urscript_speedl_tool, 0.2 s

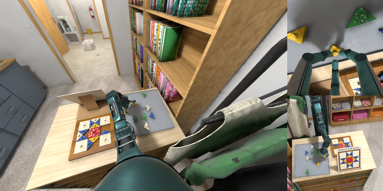R -163 685 487, 0 100 0, -57 0 -82, 23, tips 0 -20 152, 18 10 153, -17 10 153. Base. Camera 1571, 0 72 69, 100 0 0

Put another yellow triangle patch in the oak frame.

speedl(in_tool([-0.002, -0.002, 0.002, 0.01, -0.01, 0.00]), a=5)
rq_move(216)
set_thumb([0.000, 0.006, 0.000])
set_index([-0.005, -0.004, 0.002])
set_middle([0.005, -0.004, 0.002])
set_base([0.000, 0.000, 0.00])
